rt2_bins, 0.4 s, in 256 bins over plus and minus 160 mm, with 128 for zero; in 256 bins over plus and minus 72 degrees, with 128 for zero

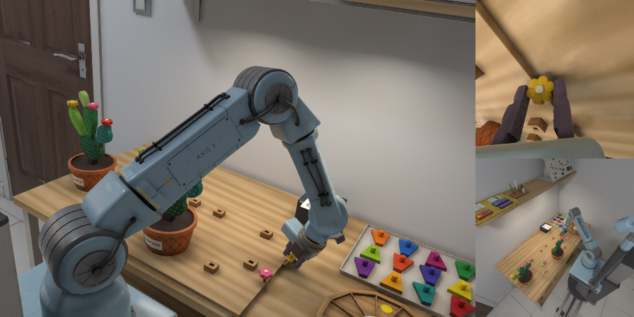R 526 -211 785, 13 30 -95, -31 -89 -32, 31. Camera -291 -461 1439, 79 44 -42, 52 -85 10

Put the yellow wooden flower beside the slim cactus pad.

0 125 151 184 123 119 123 174
